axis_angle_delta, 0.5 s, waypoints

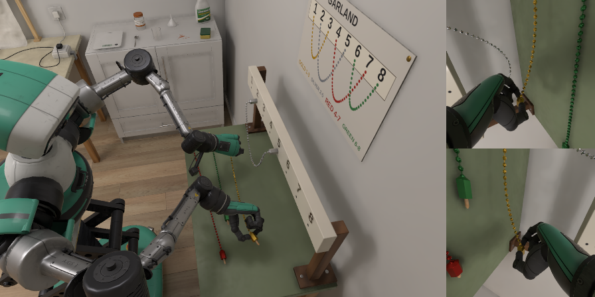R 607 -212 86, 24 -75 -61, 91 39 -12, 5, tips 18 33 106, 18 59 107, 6 45 63, -10 43 56, -22 41 51. L 614 162 84, 27 74 -61, -90 43 12, 5, tips 18 -32 107, 18 -59 108, 6 -45 63, -10 -43 56, -22 -42 51. Base. Camera 473 -562 869, 10 67 -73, 99 -17 -2

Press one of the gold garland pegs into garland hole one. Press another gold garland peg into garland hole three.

right position: -0.9 5.2 6.0; rotation: 0.00 0.00 1.00 20.6; gripper: 0.0; thumb: 0.0 0.6 -0.4; index: 0.1 -0.7 -0.3; middle: 0.0 -0.1 0.0; ring: 0.0 0.0 0.0; little: 0.0 0.0 0.0
left position: -1.0 2.6 6.0; rotation: -0.02 0.02 -1.00 19.5; gripper: 0.0; thumb: 0.0 -1.1 -0.7; index: 0.2 1.1 -0.6; middle: 0.0 0.0 0.1; ring: 0.0 0.0 0.0; little: 0.1 0.1 0.0
base: 0.0 0.0 0.0
